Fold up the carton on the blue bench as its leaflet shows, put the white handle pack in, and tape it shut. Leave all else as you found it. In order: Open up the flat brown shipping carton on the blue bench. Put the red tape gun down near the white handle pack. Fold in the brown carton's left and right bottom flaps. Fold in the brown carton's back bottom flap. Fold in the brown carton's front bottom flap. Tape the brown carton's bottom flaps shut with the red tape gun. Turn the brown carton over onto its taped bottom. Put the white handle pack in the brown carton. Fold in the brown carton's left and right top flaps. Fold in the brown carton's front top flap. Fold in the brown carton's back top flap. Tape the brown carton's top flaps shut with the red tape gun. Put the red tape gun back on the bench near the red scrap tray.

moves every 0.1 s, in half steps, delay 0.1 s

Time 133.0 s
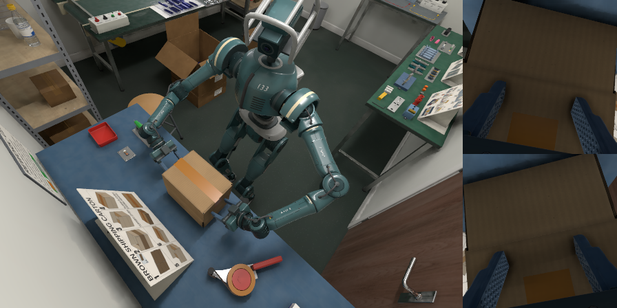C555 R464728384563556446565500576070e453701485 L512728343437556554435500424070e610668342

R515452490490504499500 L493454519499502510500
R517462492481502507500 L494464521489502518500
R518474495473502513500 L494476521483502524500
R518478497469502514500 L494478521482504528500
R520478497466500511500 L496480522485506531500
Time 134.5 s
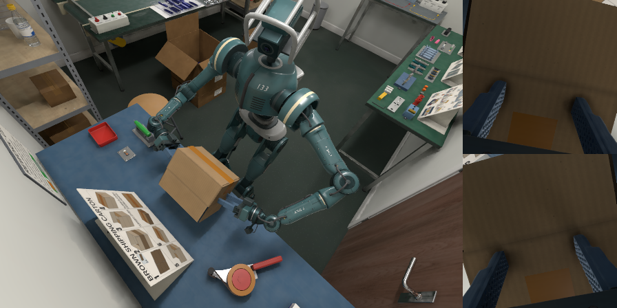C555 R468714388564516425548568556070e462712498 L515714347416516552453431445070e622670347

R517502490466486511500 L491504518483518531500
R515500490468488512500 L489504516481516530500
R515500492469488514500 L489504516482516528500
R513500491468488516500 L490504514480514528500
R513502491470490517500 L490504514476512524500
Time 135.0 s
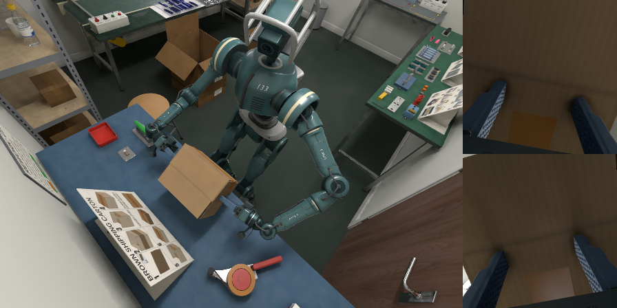C555 R468715388572503430532587538070e465715493 L515715348421503561468413463070e617677347

R513500491472492517500 L490504512477510523500
R515500492472494519500 L490504512477508523500
R515502492473494521500 L490504512475506522500
R513500491473496521500 L490504512475504522500
R515502492473496521500 L490504512473504521500
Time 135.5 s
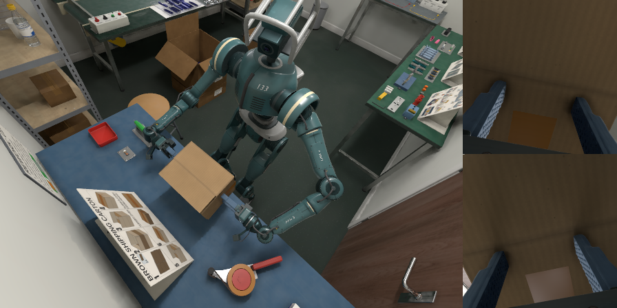C555 R468715388575500434514598516070e466715488 L515716348425500566487402484070e614681347

R515502492474498520500 L490504512474502520500
R515502492476498520500 L490504512476502520500
R515502492475498522500 L490506512475502522500
R515502492475498522500 L490504512473502521500
R515502492475496522500 L490504512474502520500
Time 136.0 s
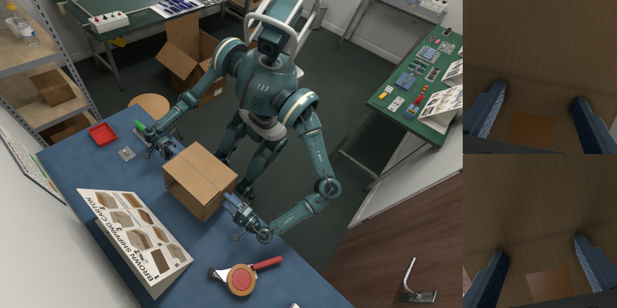C555 R468717388576500435494600493070e467715487 L515717348425500566507400507070e613684348

R515502492475494522500 L488504511474504520500
R515502492475494522500 L488504511474504520500
R515502492476492524500 L490504512474506520500
R517502492478490525500 L490504514472508519500
R515504492478490525500 L490506512470510517500
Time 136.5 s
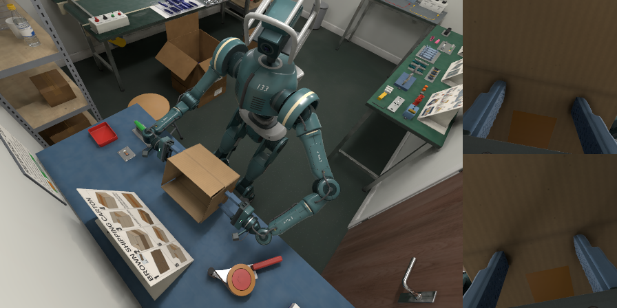C555 R468717388578501437475593471070e467715485 L515718348427501568525408529070e612685348

R515506492478488525500 L490508512470512517500
R515510492482486528500 L488512511468512516500
R515510492481486530500 L489512509467512514500
R515510492483484531500 L489510509468514512500
R511508491484484533500 L487508509466514511500
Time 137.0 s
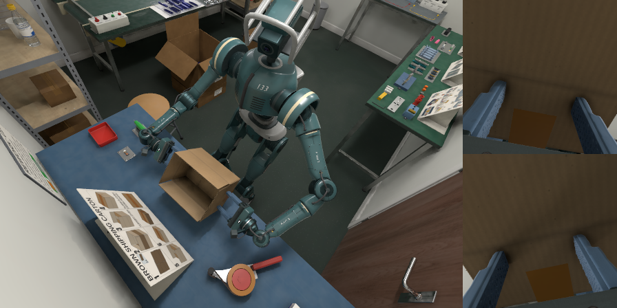C555 R468720388582510444458577452070e465712481 L516720348433510574542423548070e609686348

R510506488486484535500 L486506506464514511500
R510506488486486535500 L486506506462514508500
R508506488486486535500 L486508504462512508500
R508508488488488536500 L486510504463512506500
R508508486488490536500 L484510504463510506500
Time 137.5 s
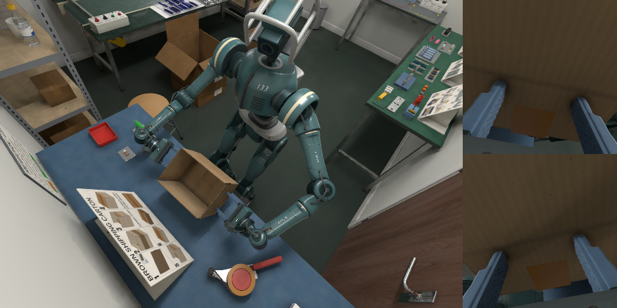C555 R467722387583529453445554437070e461707477 L515723347442529576556446563070e606684346

R508512486488490536500 L484512504462508508500
R506514485486492534500 L485514502464506509500
R506516487484494533500 L485514502466504511500
R506516487483496531500 L484516504465502513500
R508518486481498530500 L484518504467502514500
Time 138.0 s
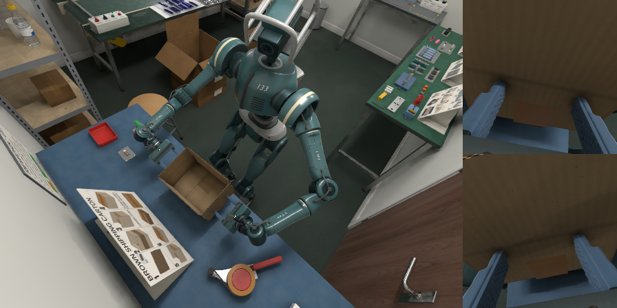C555 R465725386574549454437527427070e458704478 L514726345444549567564474573070e607682345

R508520486480498528500 L485520502470500517500
R508522486478500525500 L484522504474500520500
R510522488482500518500 L486522506479500515500
R512524489490500507500 L487522509
R513524489 L487524509499498504500
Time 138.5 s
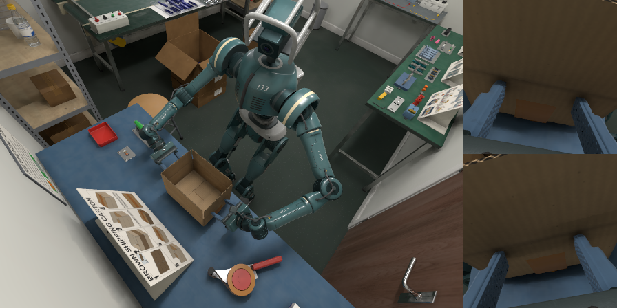C555 R464731384563556446434501425070e459707483 L513732343438556555566500575070e611681346

R515524490 L488526511
R515520492 L488520511
R512520493
hold
hold
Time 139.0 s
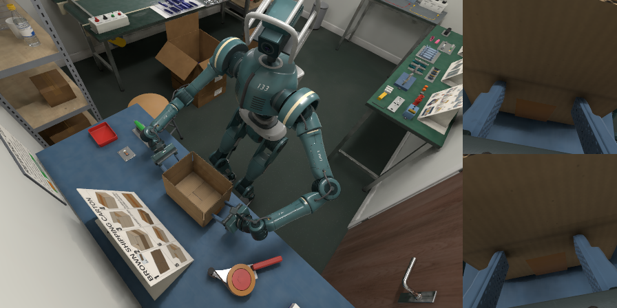C555 R464734384563555445434501425070e460708482 L513735343437556555566500575070e611683347

hold
R503506503 L497502503
R493498510502500501460 L508492494500500500460
R483476516501500502460 L516474488500498500460
R481450515499500502460 L519452485500498500460
R490436514500500500460 L512436487500500500460
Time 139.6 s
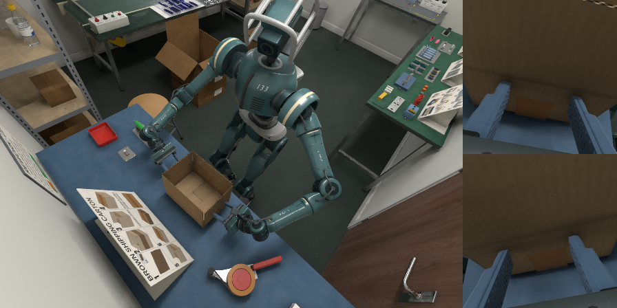C555 R462732386563556446434501425055e459707484 L514733342437555555566500575057e612682347

R497426510500500500460 L503424490500500500460
R506414508500500500462 L491414493500500500461
R515408506 L483406493
R521402506e485480494 L475400493
R526406505 L473404494
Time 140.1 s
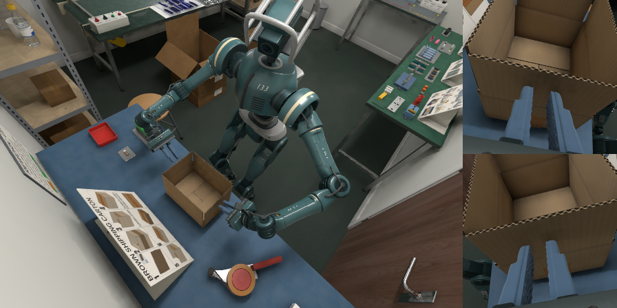C555 R463712389563556446434501425010e453702486 L514712339437556555566500575012e614674345

R518440503 L482438499
L494478500
R502500499
hold
L504504495501496498540
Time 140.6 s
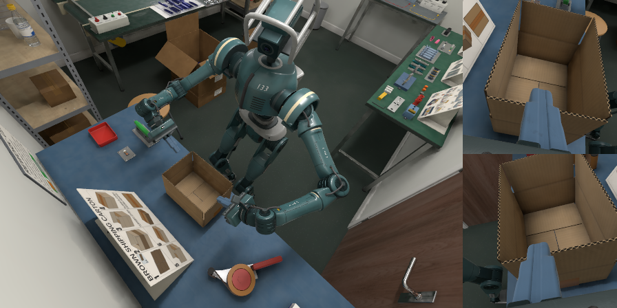C555 R466699390563556446434501425000e451699485 L510698339437556555566500575000e611672343

R500500500 L525516470501478490540
L549528443502460480540
L563532431503452474540
L564532429503450474534
L564534429501450473500
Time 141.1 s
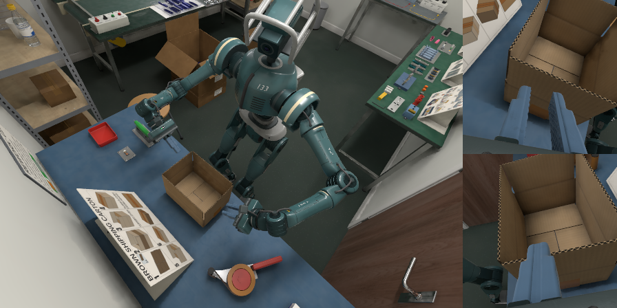C555 R467698389563556446434501425000e452699485 L519703329433563540545492589026e620668346

L564534427501450473500
L566534427501448473500
L568534428501448473500
L568532428501450473500
L568534428501450473500
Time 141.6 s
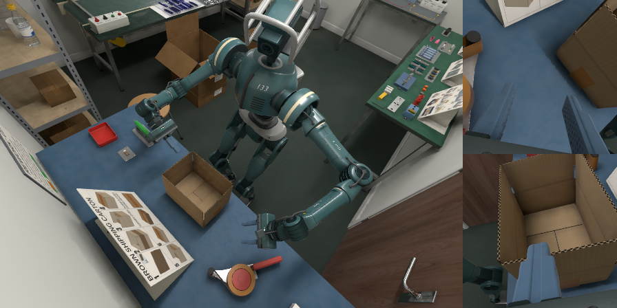C555 R467699389563556446434501425000e452699485 L536712309440579510497485599051e629661350

L569532432501450473500
L572532431501448473500
L572532431501448473500
L571532433503450474500
L570532435503450474500
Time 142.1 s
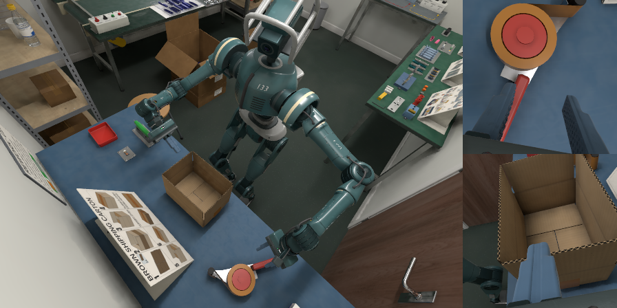C555 R467699389563556446434501425000e452699485 L555721291462592487449490585051e629661350

L565530439501452475500
L540518461501470484500
hold
hold
L499498502
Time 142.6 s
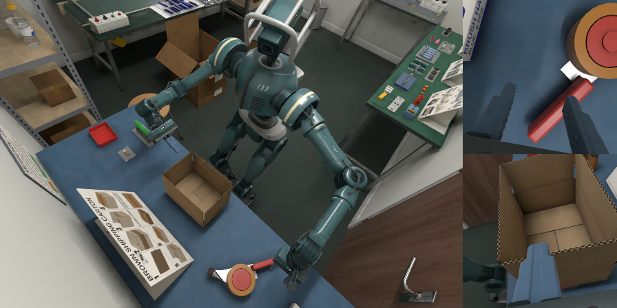C555 R466699389563556446434501425000e452699485 L568727278483597480424500565051e625664347

hold
B500503499
B501507498
B502512497
B502517497
